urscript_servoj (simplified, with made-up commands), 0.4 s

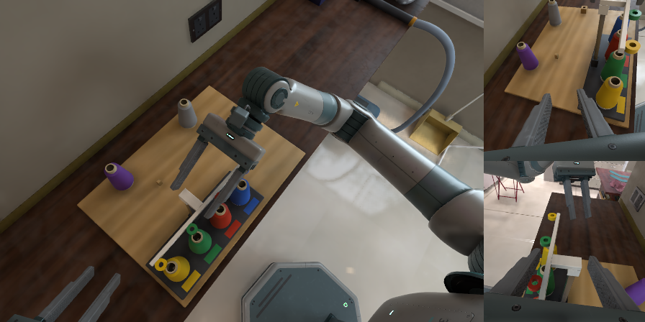R joints 63 25 -42 107 -82 76 -24, 560 53 249, -8 84 -53, 100 9 -1, 82. L joints 43 58 -18 117 -86 82 -16, 580 284 196, 35 -61 -71, -87 -50 0, 44. Torso joints 687. Base. Camera 408 118 791, 24 -33 -91, -72 -69 6
right: servoj([1.0975, 0.4278, -0.7394, 1.8627, -1.4317, 1.3301, -0.4119])
right: rq_move(92)
left: servoj([0.7439, 1.0144, -0.3215, 2.0388, -1.5068, 1.4283, -0.2822])
left: rq_move(167)
set_torso([0.687])
set_base([0.000, 0.000, 0.0000])

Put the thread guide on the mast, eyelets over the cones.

right: servoj([1.1748, 0.5277, -0.6469, 1.8275, -1.2761, 1.4278, -0.4383])
set_base([0.000, 0.000, 0.0003])
